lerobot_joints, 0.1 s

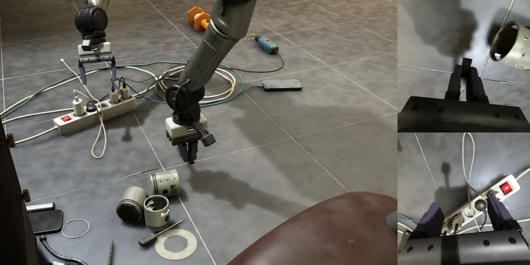R joints -7 24 -54 79 31 -35 -44, 194 -103 157, 8 41 -91, 98 -18 0, 78. L joints -15 26 -55 62 4 -32 -35, 53 258 69, 0 0 -100, 100 -2 0, 13. Torso joints 17. Base. Camera 394 1196 747, -31 -79 -53, -92 38 -3
{"right_j1.pos": -6.6, "right_j2.pos": 24.3, "right_j3.pos": -53.6, "right_j4.pos": 78.7, "right_j5.pos": 31.2, "right_j6.pos": -35.1, "right_j7.pos": -43.6, "right_grip.pos": 83, "left_j1.pos": -14.6, "left_j2.pos": 26.3, "left_j3.pos": -55.2, "left_j4.pos": 61.6, "left_j5.pos": 4.2, "left_j6.pos": -31.8, "left_j7.pos": -35.4, "left_grip.pos": 14, "t1.pos": 16.9, "forward.pos": 0.0, "left.pos": 0.0, "turn_left.pos": 0.0}

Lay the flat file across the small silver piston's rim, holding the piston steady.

{"right_j1.pos": -6.5, "right_j2.pos": 24.4, "right_j3.pos": -53.5, "right_j4.pos": 78.8, "right_j5.pos": 31.2, "right_j6.pos": -35.1, "right_j7.pos": -43.6, "right_grip.pos": 83, "left_j1.pos": -17.8, "left_j2.pos": 31.1, "left_j3.pos": -54.3, "left_j4.pos": 73.7, "left_j5.pos": 3.9, "left_j6.pos": -38.1, "left_j7.pos": -34.1, "left_grip.pos": 0, "t1.pos": 16.8, "forward.pos": 0.0, "left.pos": 0.2, "turn_left.pos": 0.0}
